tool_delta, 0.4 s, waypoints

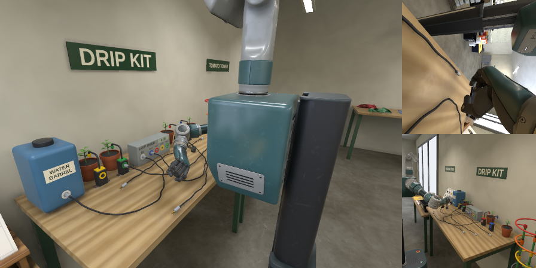R -115 428 688, -54 71 -45, 63 -1 -78, 14, tips 17 26 107, 17 68 108, 6 43 75, -10 40 66, -22 39 60. Base. Camera 513, 0 31 95, 100 -2 0

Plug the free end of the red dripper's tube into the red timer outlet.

R480583525477499477501t500500500i500500500m500500500r500500500l500500500 B500500500
